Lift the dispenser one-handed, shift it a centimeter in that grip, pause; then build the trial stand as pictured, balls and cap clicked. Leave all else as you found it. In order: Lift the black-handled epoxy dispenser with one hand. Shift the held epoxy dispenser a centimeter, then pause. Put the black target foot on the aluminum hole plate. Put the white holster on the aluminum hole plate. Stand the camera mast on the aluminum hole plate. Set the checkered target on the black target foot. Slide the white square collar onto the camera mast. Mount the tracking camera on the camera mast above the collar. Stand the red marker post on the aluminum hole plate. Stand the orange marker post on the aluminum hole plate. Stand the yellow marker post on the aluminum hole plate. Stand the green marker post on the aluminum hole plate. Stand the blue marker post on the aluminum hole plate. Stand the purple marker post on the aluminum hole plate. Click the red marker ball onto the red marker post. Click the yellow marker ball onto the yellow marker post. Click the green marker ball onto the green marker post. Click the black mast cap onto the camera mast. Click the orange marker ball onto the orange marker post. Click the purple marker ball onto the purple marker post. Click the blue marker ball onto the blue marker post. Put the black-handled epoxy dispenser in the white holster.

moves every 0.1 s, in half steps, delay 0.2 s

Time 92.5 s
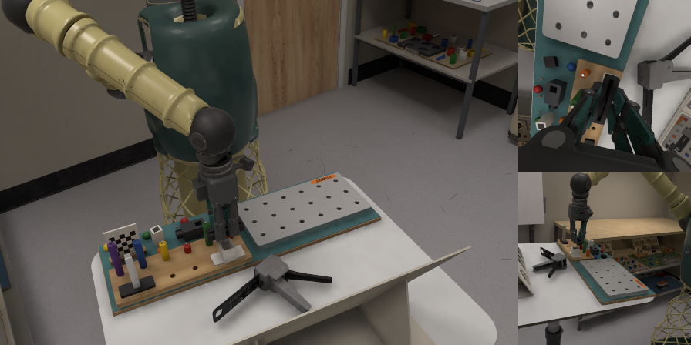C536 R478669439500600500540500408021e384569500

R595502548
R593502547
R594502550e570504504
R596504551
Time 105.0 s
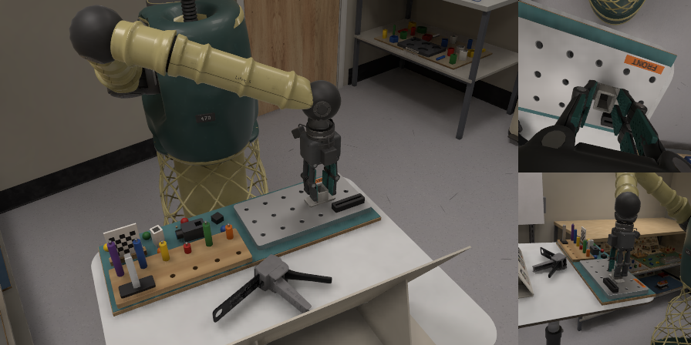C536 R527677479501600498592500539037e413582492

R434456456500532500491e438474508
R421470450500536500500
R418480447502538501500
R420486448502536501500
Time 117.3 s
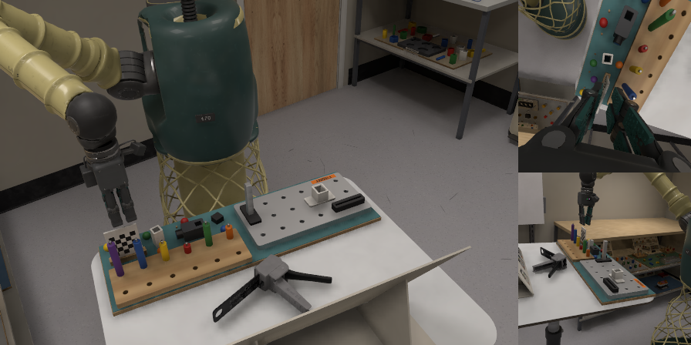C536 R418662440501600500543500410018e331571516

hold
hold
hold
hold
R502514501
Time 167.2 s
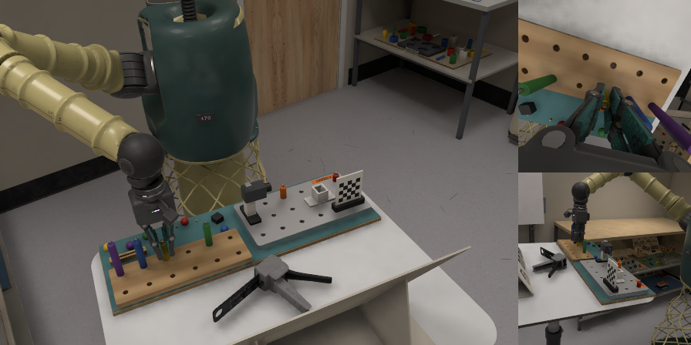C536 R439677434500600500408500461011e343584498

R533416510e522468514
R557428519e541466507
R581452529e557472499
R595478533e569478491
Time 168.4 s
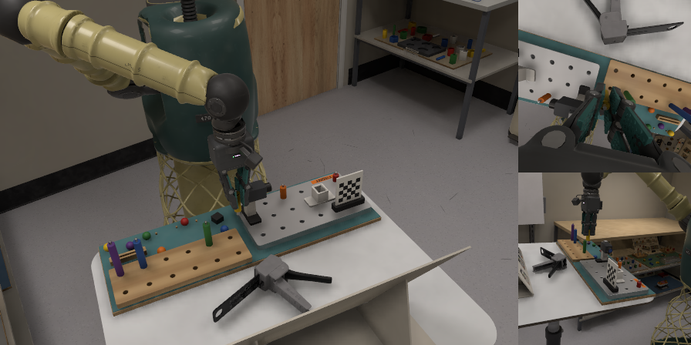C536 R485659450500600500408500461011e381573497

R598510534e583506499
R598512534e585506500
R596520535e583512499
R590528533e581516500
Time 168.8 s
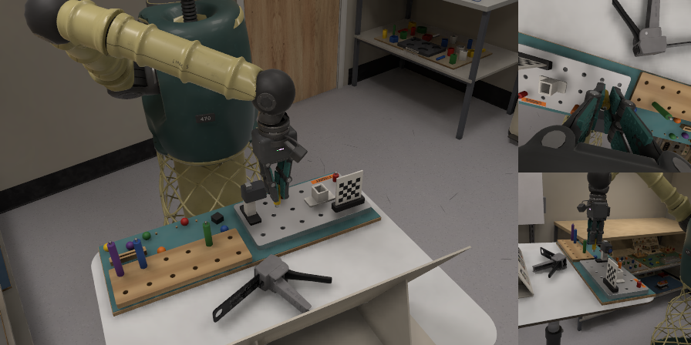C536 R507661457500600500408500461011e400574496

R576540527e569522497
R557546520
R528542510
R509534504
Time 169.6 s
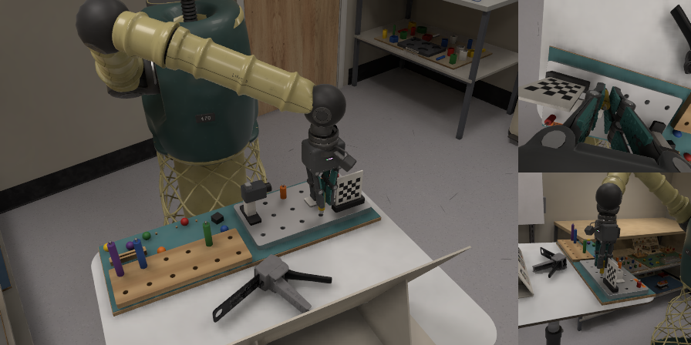C536 R527674464500600500408500461011e417580495

hold
hold
hold
R499498502
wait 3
R500506500
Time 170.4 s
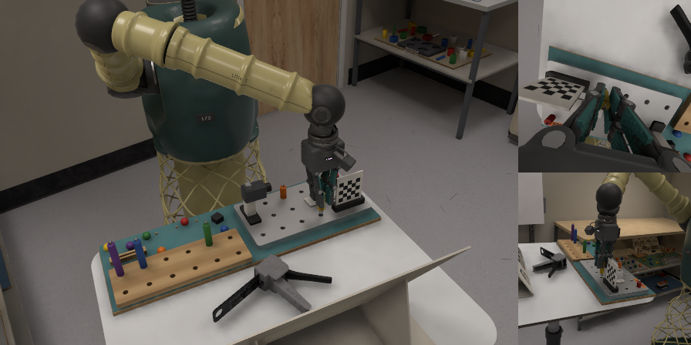C536 R527674464500600500408500461011e417580495

R499510502
R499514502
R499514502
R499516502502500501500
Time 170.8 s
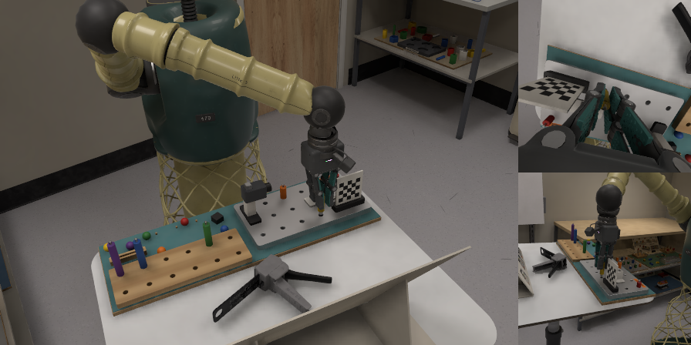C536 R527676465500600500408500461011e417580495

R500518500
R500512500
hold
hold
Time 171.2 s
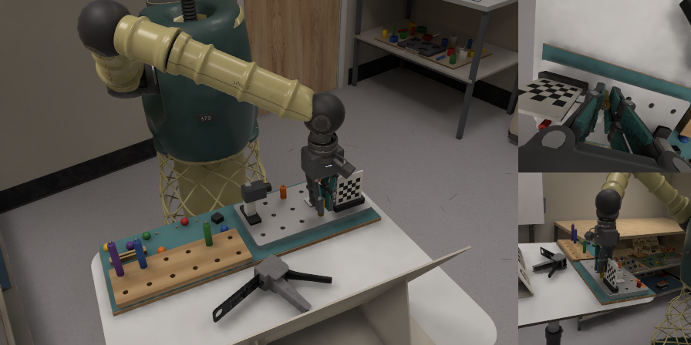C536 R527679465500600501408500461011e418582494

R500502500500500500513
hold
hold
R500498500
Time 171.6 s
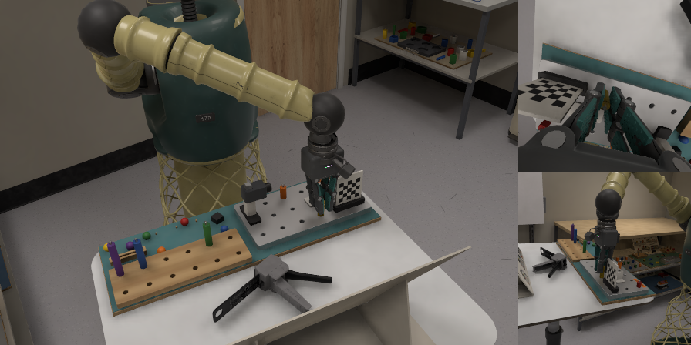C536 R527679465500600501408500461024e418582494

hold
hold
hold
R500482500e494498499
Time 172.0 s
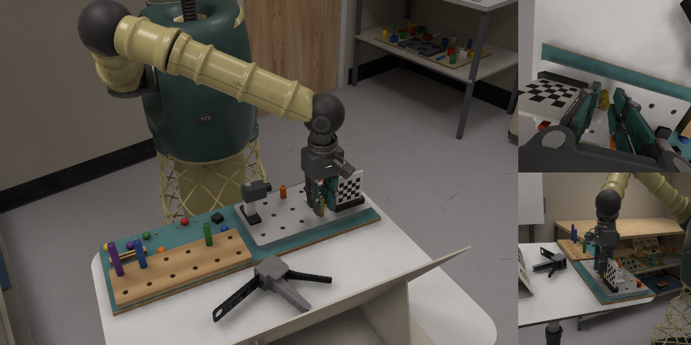C536 R527679465500600501408500461024e418582494

R500464500e490492502
R498452499e490484509
R497446501e488480512
R485434495e477474514
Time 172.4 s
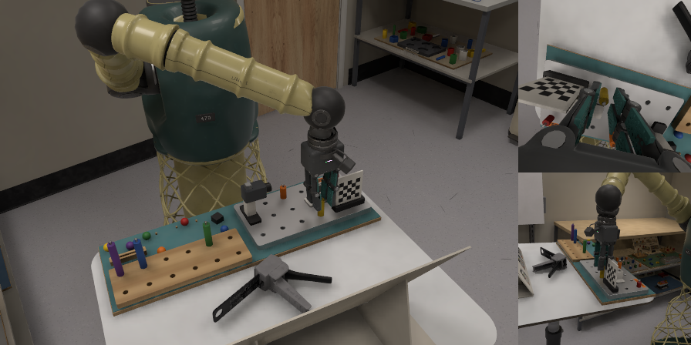C536 R527673464500600501408500461024e416580495

R466424487500500500506e459470513
R437436479e438474508
R417458475e422480503
R406482470e416488498
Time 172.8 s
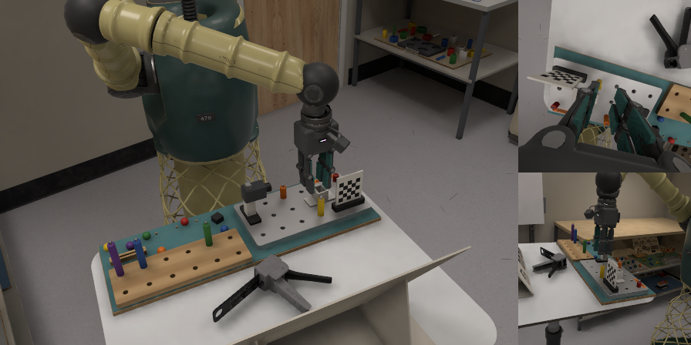C536 R519658462500600500408500461030e408574498

R403498466e415494495
R403506468e417500496
R404508469e418502497
R404508469e419504500
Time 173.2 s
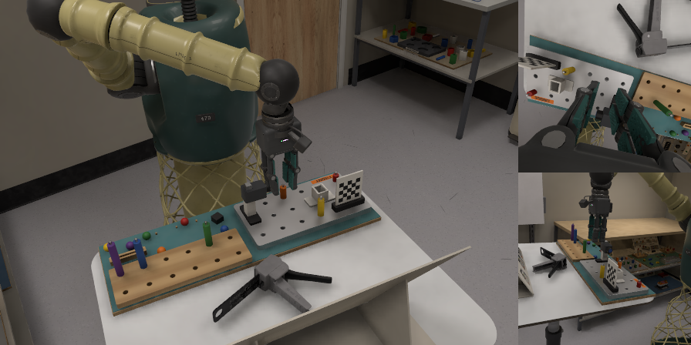C536 R499657456501600501408501461030e389572497

R403510468e419506501
R402514470e420510502
R405516472e424512504
R419522475e437514503
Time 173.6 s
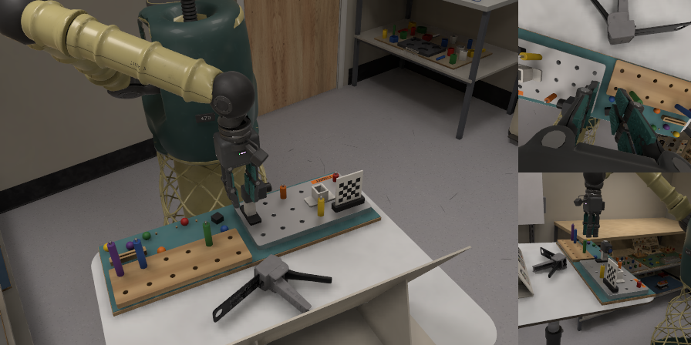C536 R477659449501600501408501461030e371574497

R435526478499498502500e452516501
R458528486
R480526496
R494514499
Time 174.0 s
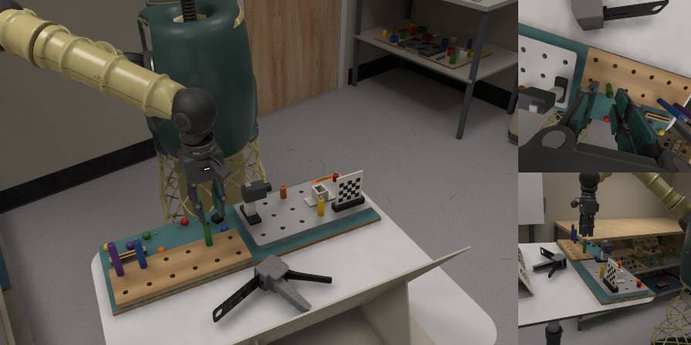C536 R463665444500600501408501460030e360577497

R498504499
hold
hold
R502514501
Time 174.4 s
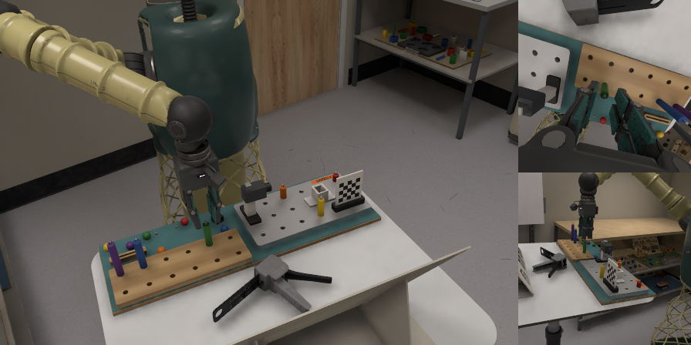C536 R462667444500600500408500460030e359578497

R502528501500502500500
R502536501
R500536500e501516487
R501528503
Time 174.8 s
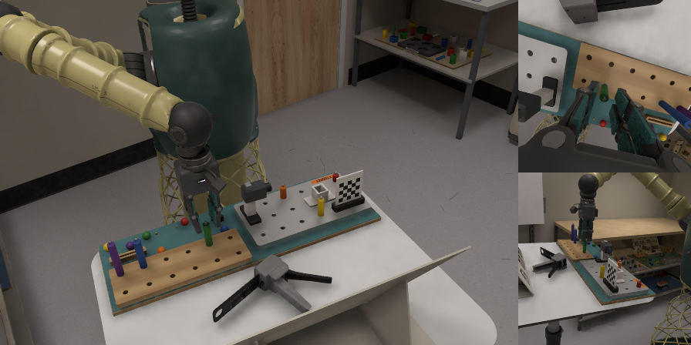C536 R462672444500600501408500461030e360579496

R499518502
R500508500
hold
R500500500500500500470
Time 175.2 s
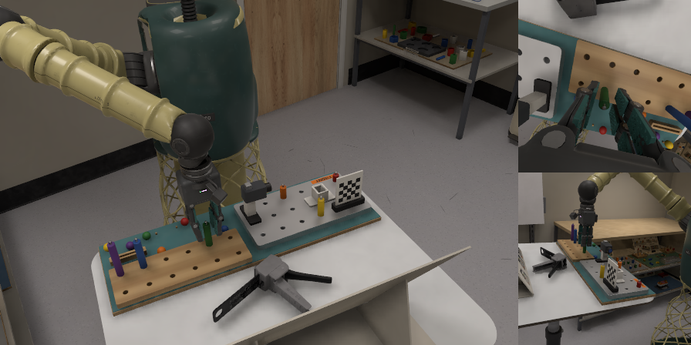C536 R462676444500600501408500461030e360581495

hold
hold
hold
hold
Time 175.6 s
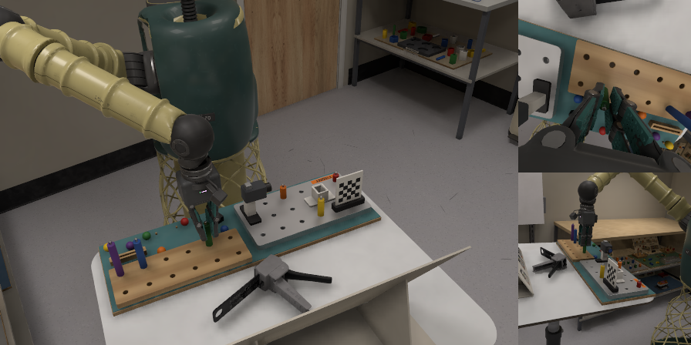C536 R462676444500600501408500461011e360581495

hold
R504478502
R510460502
R541452511e526482505
R574458521e552484501
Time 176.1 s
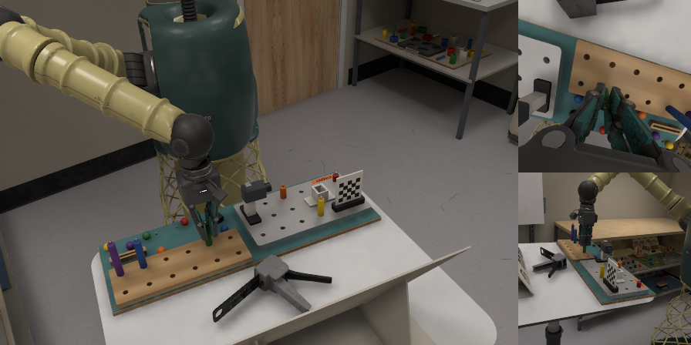C536 R462673444500600501408500461011e361579496

R595472528e575484498
R605482530e583488495
R606488531e587492495
R606492531e587496496
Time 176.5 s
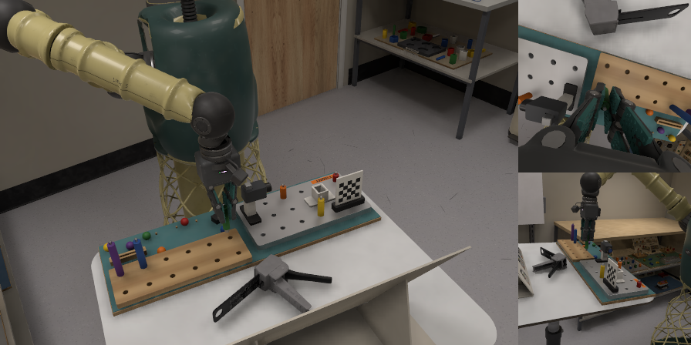C536 R478666449499600501408500461011e376576495

R606498531e588500499
R604502532e588504499
R594512530e579508500
R577520523e568512499
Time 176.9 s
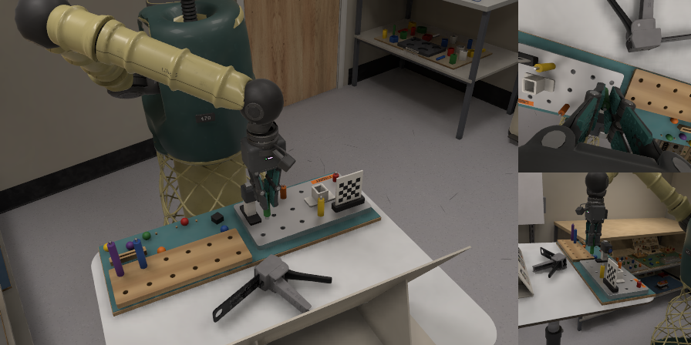C536 R501664455499600501408500461011e395576495

R546526514e541514496
R519528506
R504518502
hold
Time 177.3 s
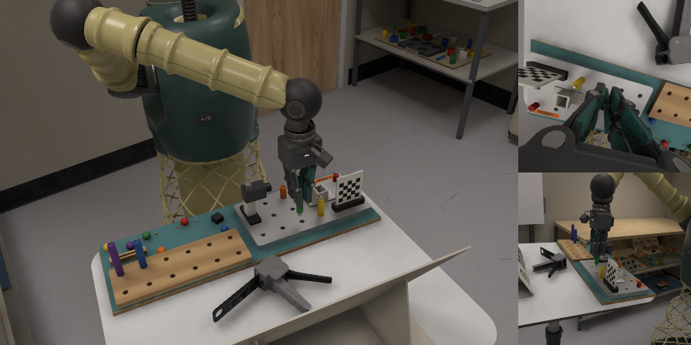C536 R515669459499600500408500461011e406578494

hold
R501504503
R499508502498500499500
R499510502
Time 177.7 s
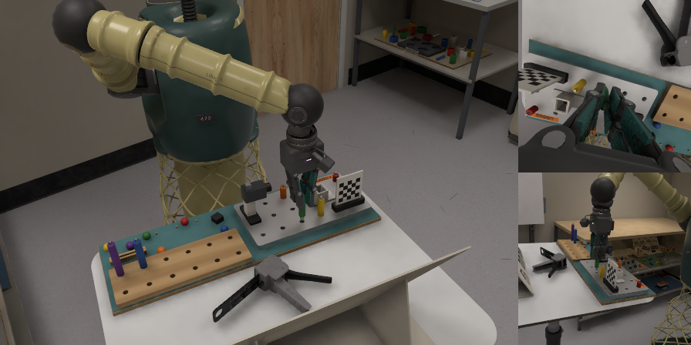C536 R515671460500600500408500461011e406579494

R499510502
R499512502
R500512500
R500514500
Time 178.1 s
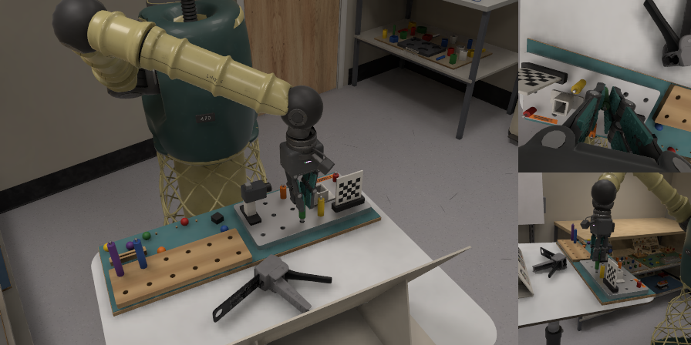C536 R515673460500600500408500461011e406579494

R502514501
hold
R500502500
hold
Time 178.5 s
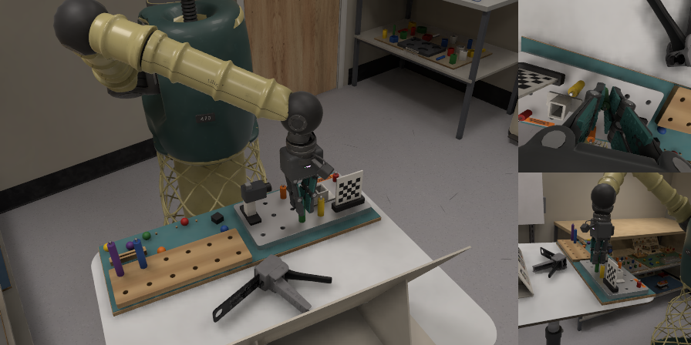C536 R515676460500600500408500461011e407580493

hold
R500502500500498500513
hold
R500500500500500500500
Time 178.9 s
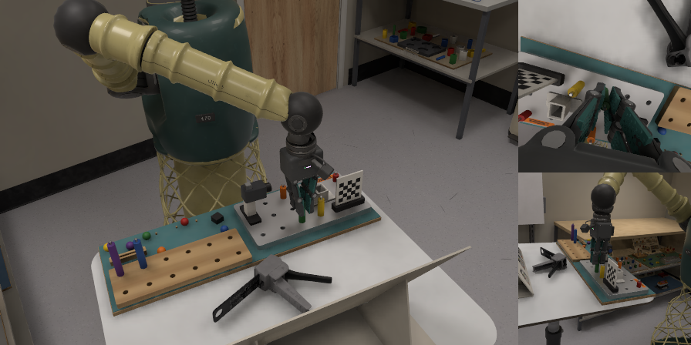C536 R515676460500600500408500460013e407580493

hold
hold
hold
R502482501
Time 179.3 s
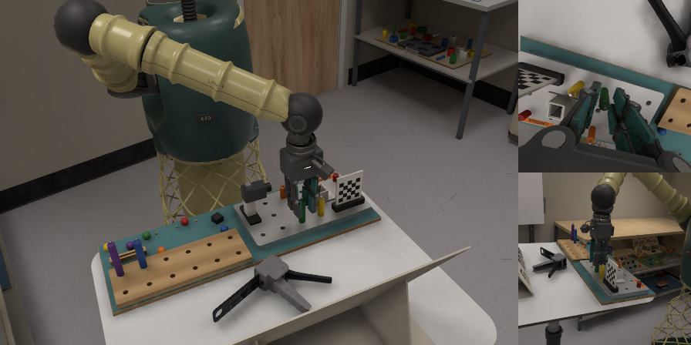C536 R515676460500600500408500460024e407580493

R500460500e491490505
R496446500e486486507
R486444496e480482511
R459446484e457480509
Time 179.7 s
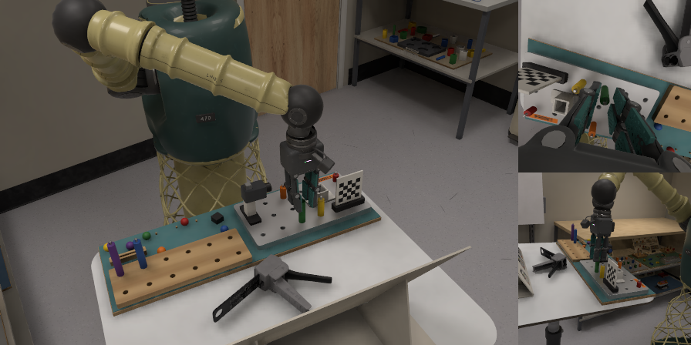C536 R515669460500600500408500460024e405578494

R428452475500500500506e431482507
R405468467e416488502
R398484464e412496501
R400494463502500501500e414500502
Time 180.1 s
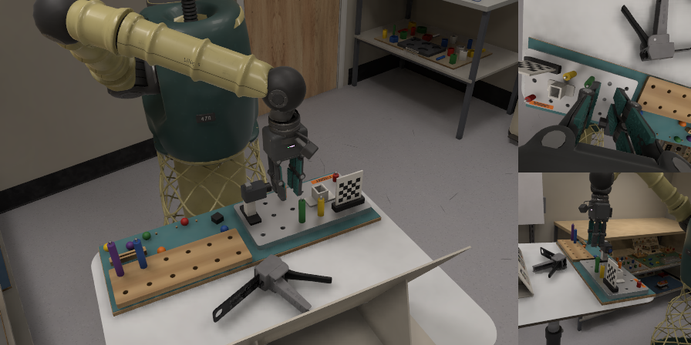C536 R501659455501600499408500460030e392574496

R398496464e416502502
R395496465e415506504
R396498463e418508508
R398500464e422510509
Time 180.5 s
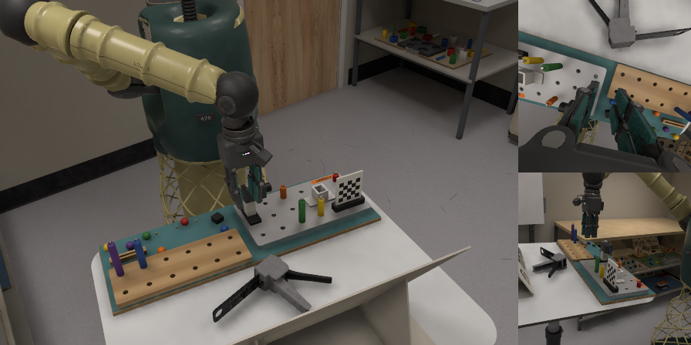C536 R479658447501600500408501460030e372574497

R399498462e423512510
R398496464e425512511
R398498464e426514514
R400500465e430516515
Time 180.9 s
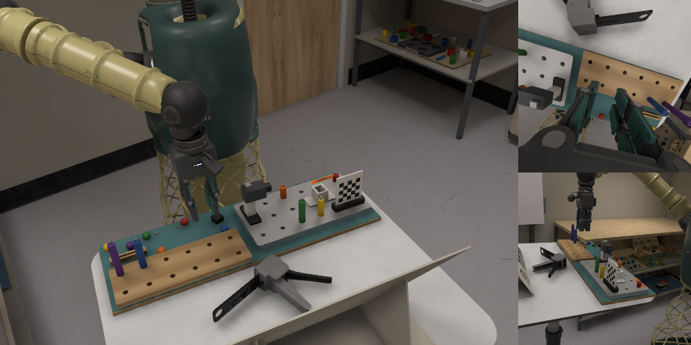C536 R456658439501600500408501460030e355577499

R400504465e433520514
R409510469e441520511
R424518473e453520508
R451524483e471518502
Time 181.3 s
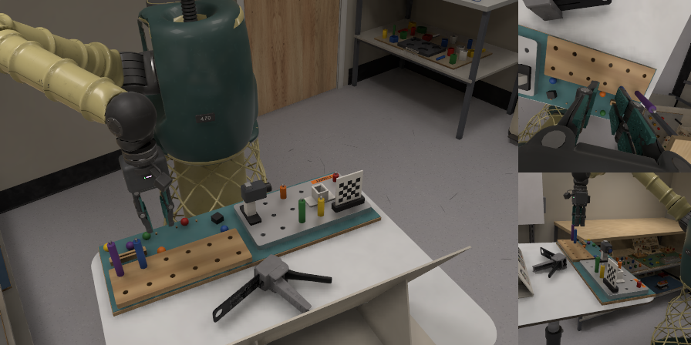C536 R435659432501600500408501460030e340581502

R475524491
R493516497
R498504499499500502500
hold
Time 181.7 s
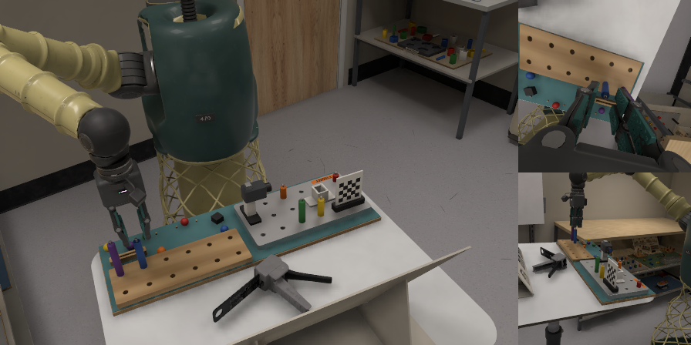C536 R428663430501600500408501460030e335584503

hold
R502500501
hold
R502500501
R504500502
hold
